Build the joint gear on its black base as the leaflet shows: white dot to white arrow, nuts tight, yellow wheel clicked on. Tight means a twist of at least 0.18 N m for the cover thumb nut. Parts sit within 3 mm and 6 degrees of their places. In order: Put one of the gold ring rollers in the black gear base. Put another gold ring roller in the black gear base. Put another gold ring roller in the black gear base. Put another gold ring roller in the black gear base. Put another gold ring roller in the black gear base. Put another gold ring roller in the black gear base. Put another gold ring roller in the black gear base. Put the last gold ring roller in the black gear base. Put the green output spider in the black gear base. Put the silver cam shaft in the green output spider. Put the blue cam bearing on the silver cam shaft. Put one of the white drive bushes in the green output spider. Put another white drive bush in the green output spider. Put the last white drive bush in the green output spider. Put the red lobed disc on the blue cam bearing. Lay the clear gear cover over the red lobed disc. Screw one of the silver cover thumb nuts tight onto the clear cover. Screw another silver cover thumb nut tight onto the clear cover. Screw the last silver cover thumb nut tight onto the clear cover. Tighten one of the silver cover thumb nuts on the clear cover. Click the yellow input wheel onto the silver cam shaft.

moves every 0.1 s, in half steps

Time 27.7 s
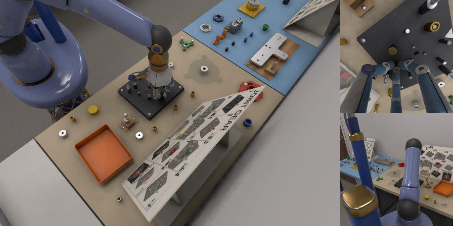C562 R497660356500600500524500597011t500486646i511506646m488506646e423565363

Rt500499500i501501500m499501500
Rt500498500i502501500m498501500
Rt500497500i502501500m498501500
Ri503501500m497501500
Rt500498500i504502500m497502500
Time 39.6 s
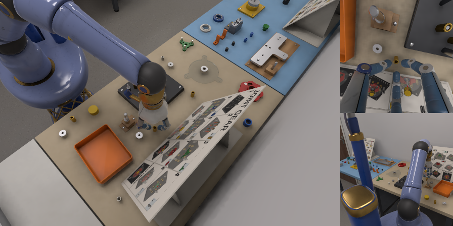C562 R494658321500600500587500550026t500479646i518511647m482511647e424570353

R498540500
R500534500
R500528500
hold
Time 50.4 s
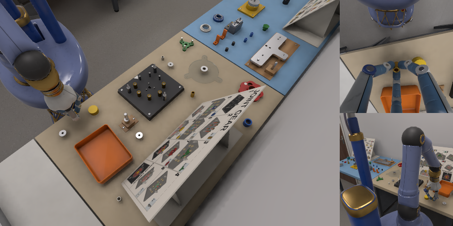C562 R423660332500600500600500510010t500487646i511506646m489507646e380542373

R579468561
R583470564
R585472566500500500500
R585474566
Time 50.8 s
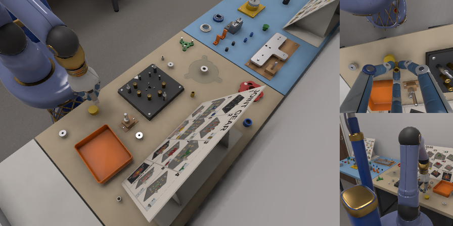C562 R441653346499600499600501510010t500487646i511506646m489507646e383542375

R585478566500500500500
R585480568
R587482568
R587484566500500500500e555516514
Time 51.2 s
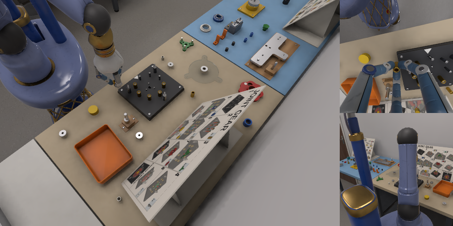C562 R459649360498600499600502509010t500487646i511506646m489507646e392544376

R581488562
R574494559t500508496i490496495m508493495
R557502544
R538510529
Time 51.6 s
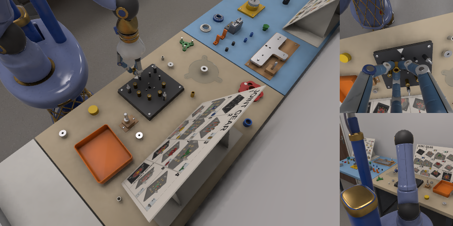C562 R473647372498600498600503509010t500487646i511506646m488507646e404548379

R519512515
R506510504
R500504500
hold
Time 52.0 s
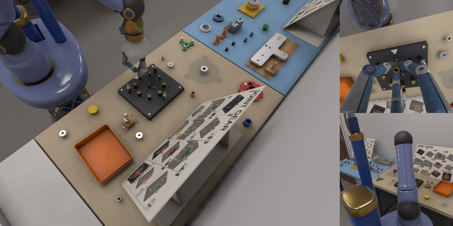C562 R477650375498600499600502509010t500487646i511506646m488507646e406550379

hold
hold
R500512500
R498524500500500498500
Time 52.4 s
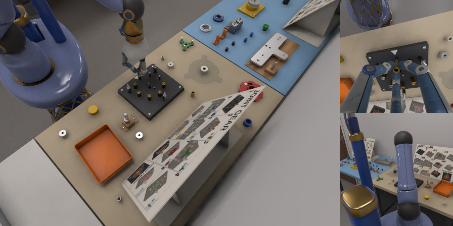C562 R477651375498600499600502509010t500487646i511506646m488506646e406550379

R498526500
R498522500
R500522500
R500524500
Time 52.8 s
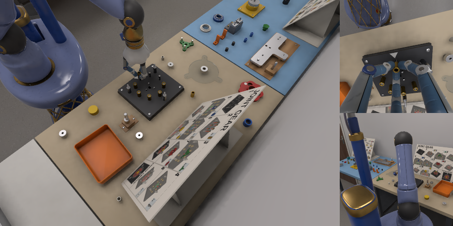C562 R477657375499600499600501509010t500487646i511506646m488506646e408551379

R500524500
R500522500
R500512500
hold
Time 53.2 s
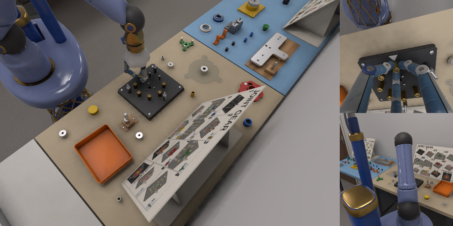C562 R477660375499600499600501509010t500487646i511506646m488506646e410552379

hold
R500500500i492495496m509494495
Rt500506497i494496497m507496496
Rt500502499i498499499m502499499
Rt500499500i500501500m499500500
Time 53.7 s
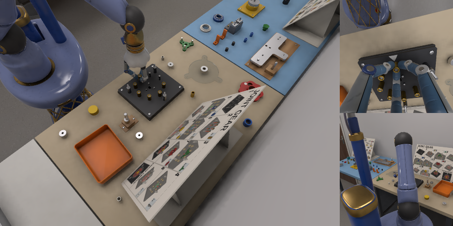C562 R477660375499600499600501509011t500487646i511506646m488507646e410552379

Rt500499500i501501500m499500500
Rt500498500i501501500m498500500
Rt500498500i502501500m498501500
Rt500495500i504502500m496502500
Ri504502500
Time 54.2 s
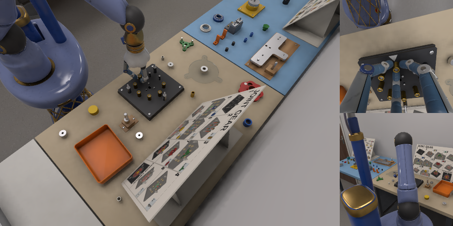C562 R477660375499600499600501509018t500483646i514508646m485508647e410552379

Rt500496500
Ri502501500m499501500
hold
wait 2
R500490500
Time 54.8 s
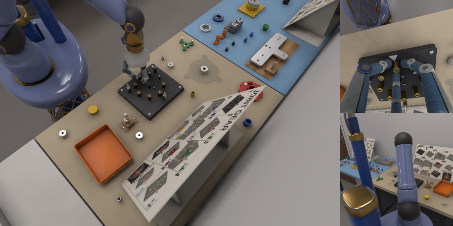C562 R477660375499600499600501509024t500479646i517510646m483510647e410552379

R500480500
R500476500
R500480500
hold
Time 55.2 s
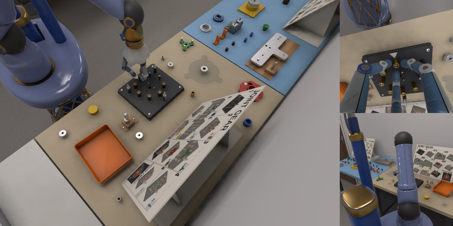C562 R477656375499600499600501509024t500479646i517510646m483510647e408551379

R500496500
hold
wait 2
R498492500e500492502
R498476500e500478502
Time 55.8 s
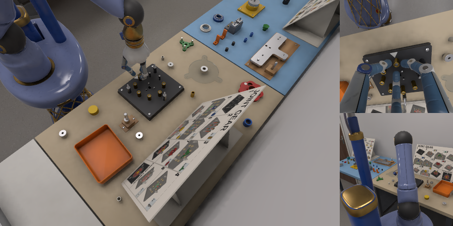C562 R477654375499600499600501509024t500479646i517510646m483510647e408550379

R500460500e500464500
R500450500e498456500
R500448500e496454500
R500452500e498456500
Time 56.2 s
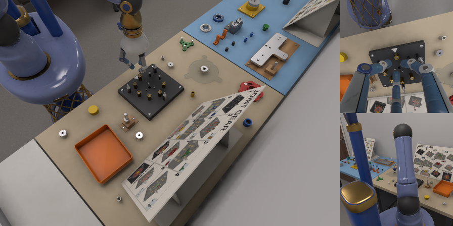C562 R477645375499600499600501509024t500479646i517510646m483510647e407541379

R500458500e500458500
R500458500e500458500
R498458500e500458500
R500458500e500458500
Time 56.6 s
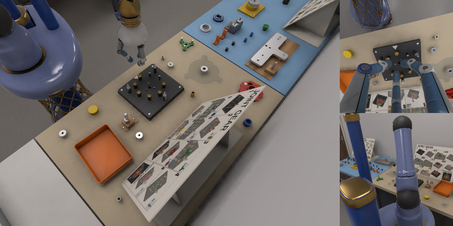C562 R477635375499600499600501509024t500479646i517510646m483510647e407532379

R500460500e502458500
R500470500e506460500
R500484500e506476500
hold
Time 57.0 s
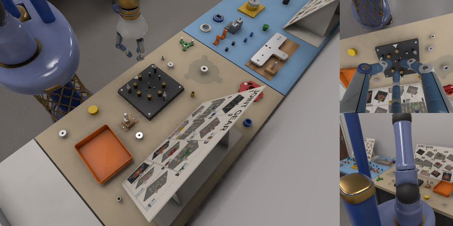C562 R477630375499600499600501509024t500479646i517510646m483510647e408525379

hold
hold
hold
hold
B500502501
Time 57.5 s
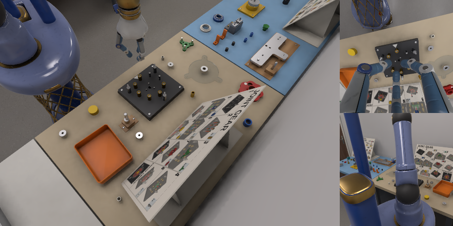C562 R477630375499600499600501509024t500479646i517510646m483510647e408525379

B501507502
R500500500 B502513504
B503519506
B503524508
